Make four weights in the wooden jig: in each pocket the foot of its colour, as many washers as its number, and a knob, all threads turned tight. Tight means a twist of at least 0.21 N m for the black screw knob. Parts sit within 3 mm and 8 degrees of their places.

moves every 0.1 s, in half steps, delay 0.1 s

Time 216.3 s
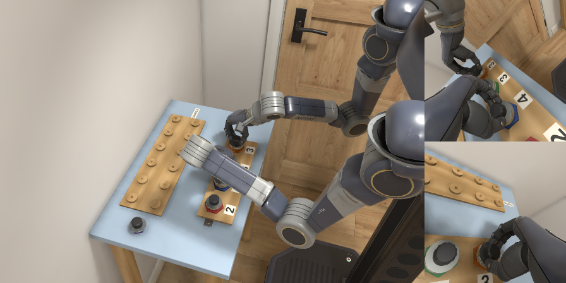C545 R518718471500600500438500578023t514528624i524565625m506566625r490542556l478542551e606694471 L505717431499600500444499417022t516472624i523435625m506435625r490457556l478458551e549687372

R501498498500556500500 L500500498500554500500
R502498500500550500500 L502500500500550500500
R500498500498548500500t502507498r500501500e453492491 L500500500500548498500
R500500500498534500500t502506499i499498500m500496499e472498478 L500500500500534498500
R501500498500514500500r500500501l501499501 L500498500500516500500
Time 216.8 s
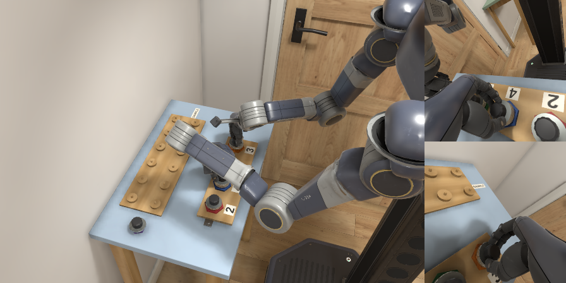C545 R518718471500600500489500599023t514528624i524565625m506566625r490542556l478542551e589690476 L505717431500600500409500458022t516471624i523434625m506434625r490457556l478458551e537680377

hold
Ri499497499
Lt497493498
R502498500500496500500t500503499i500498499m500498499 L501498498498494500500t499496499i500502499m500502499
R502496500500488500500t500499500i500501500m500501500 L501498498498488500500t500501500i500499500m500499500
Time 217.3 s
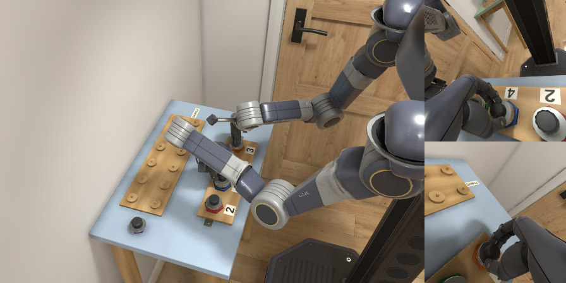C545 R518718471500600500495500600023t515528624i524566625m506566626r490542557l479541552e588690474 L505717431500600500406500465022t516472624i523434625m506434625r490457556l478458551e536679378

R502496500500460500500t500498500i500502500m500502500 L502498500500460500500t501501500i500498500m500498500
R502498500500422500500t500497500i500503500m500503500 L502496500500422500500t501503500i500497500m500498500
R504498499500404500500i500503500m500503500 L503496497500404500500t500504500i500496500m500497500
R505498497500404500500t500498500 L503498497500404500500t500503500
R503498497500406500500r500499502l500499502 L501500498500408500500i500499500r500501501l500501501
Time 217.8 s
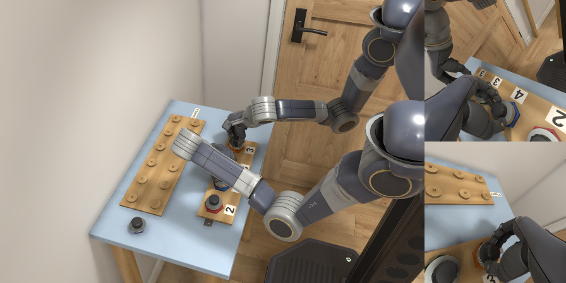C545 R518718471501600500447501585030t515525624i524569625m506569626r490542557l479541552e603694470 L505717431500600500436500423029t516475624i524431625m506431625r490457556l478458551e546686373

R500498500500410502500 L502500500500412500500r500503503l500500503
R499500502500412502500 L502500500500412500500r500502506l500501504
R500500502500408502500r500500502l500500502 L502500500500410500500r500501504l501502506
R502500501499406502500l500500503 L502500500500406500500r500500503l501502503
R502498501499404502500r500500502l500500503 L504500499500404500500r500500502l500501502
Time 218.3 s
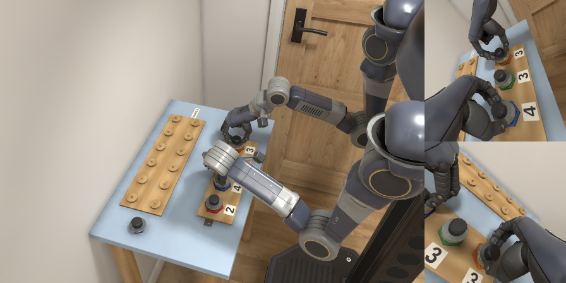C545 R518718471501600500401501514032t515524624i524570625m506570626r490541559l478540554e615695458 L505717430500600500517500401032t515476625i524430625m506429626r490460561l478459555e566693366

R502498500500402500500r500500502l500500503 L504500501500404500500r500500502l500500502
R500500500500402500500 L502500501498404500500r500500502
R500500500500404500500r500500502e449482598 L500500500498404500500r500500502
R502500500500402500500r500500502l501500501 L500500500500402500500r500500502
R504500499500398500500 L502500500500398502500r500500502l501501501
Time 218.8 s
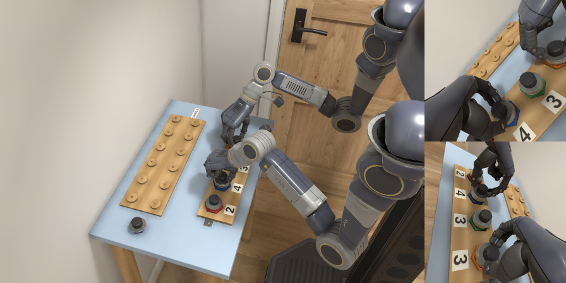C545 R518718471500600500428500430032t515523624i524570625m506570626r490541562l478540558e604693476 L505717430501600499588499453032t515476625i524430625m506429626r490460564l478460558e574695362

R503498497500394498500r500500502 L502498500499394502500
R502498500500394498500l500499501 L500498500500392500500
R502498500498394500500 L500498498500392498500e461474587
R501498498498394500500r500499501e415434541 L501498498500394498500
R501496498500412500500e427434538 L504496499498410500500
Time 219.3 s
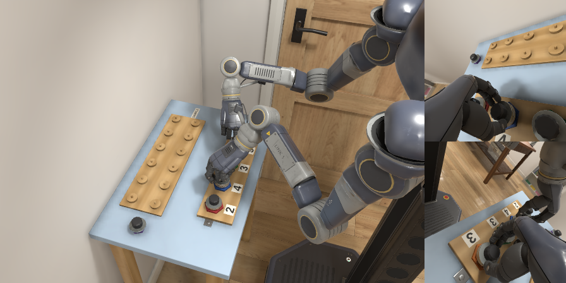C545 R518718471500600500519500402032t515523624i524570625m506570626r490541565l478539559e583680496 L505717431500600501588500548032t515476625i524430625m506429626r490460566l479461560e565691378

R502496500500454500500r500499501 L503496497498452500500
L503498497500486498500
hold
L501498498
hold
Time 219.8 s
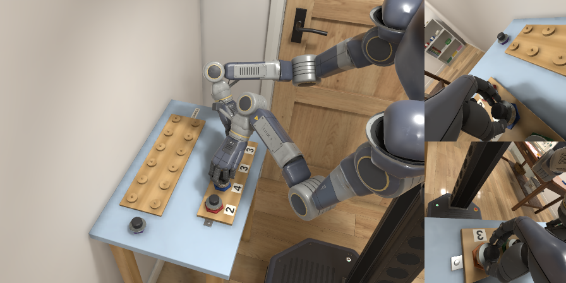C545 R518717471500600500557500418032t515523624i524570625m506570626r490540566l478539559e574671501 L506717431500600500560500580032t515476625i524430625m506429626r490460566l479461560e561687388

R500500498
hold
L501498498
hold
hold
Rt500502500i500498500m500497499 Lt500497500i500503500m500503500
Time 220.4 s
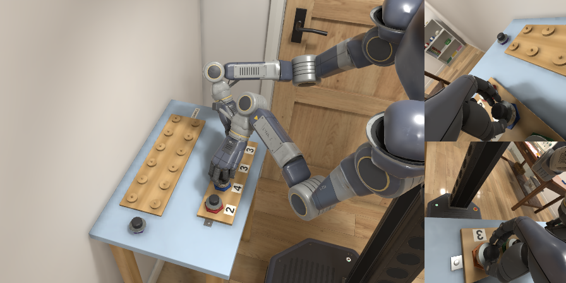C545 R518717471500600500557500418032t515523624i524570625m506570626r490540566l478539559e574671501 L506716431500600500561500580032t515476625i524430625m506429626r490460566l479461560e561687388

R501500498t500511500i500490500m500488499e497492505 Lt500489500i500511500m500511500
Rt500511500i500489500m500489500e498490509 L502500500t500493499i500503500m500503499
Rt501506498i500498499m500498499 Lt501483495i499507498m500507497r500499498l500500498
Rt502519493i498496497m500494495r500500497l501500498 Lt503472489i498512495m500511494r500500497
Rt503531487i498490495m499489493 Lt503469486i497516494m499515493l501500497
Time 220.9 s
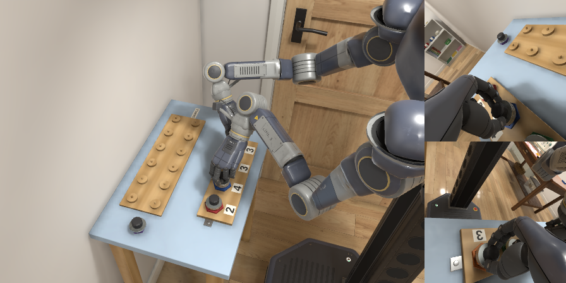C545 R518717471500600500557500418024t515526625i524565625m506565626r490540566l478539559e574670502 L506716431500600500561500580023t515471624i524433625m506433625r490460565l479461559e561687388

R501500498t503531487i498487495m499486493r500500497l501501497 L500498498500502502500t503469487i497517494m499516493r500500497
R501500498500528500500t503530488i498484495m499484493r500500497l501500497e521506509 L500500498500528502500r500500497l501499497
R503500495500562500500t502523492i498487497m500486495r500500497 L501502496500562500500t504470488i498518494
R503502495500578502500t501519494i498490498m501488496r500500497l500500498 L501502496500580500500m501515494r500500497l500500498
R501504496500582500500t502522492i498489497r500500497l500500498 L501504496500584500500t504469487l500500498
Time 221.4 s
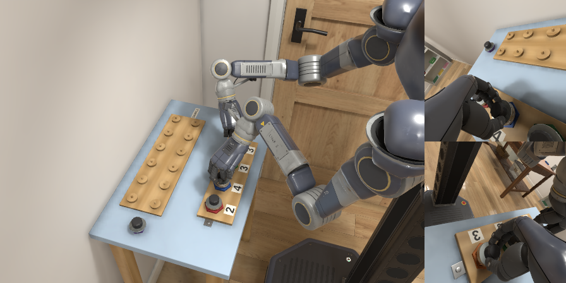C545 R518718471500600500529500404021t515529624i524565625m505566624r490540561l479539555e579673503 L506717431500600500582500557021t515470624i524434625m505435624r490460561l479460555e563689383

R500506498500582500500t502526491i498488497m500487495l500500498 L500506498502584500500
R500508498500582500500t503529489i498487496m499485494r500501497l500501498 L498506499502586500500r500499498l500499498
R500508498502582500500t504531487i498486495m499484493l500501498 L498506499500586500500
R500506498502584500500 L500506498500584500500
R500506498500584500500m500485494r499501499l500501499 L500506498500584500500i497516495r499499499l500499499
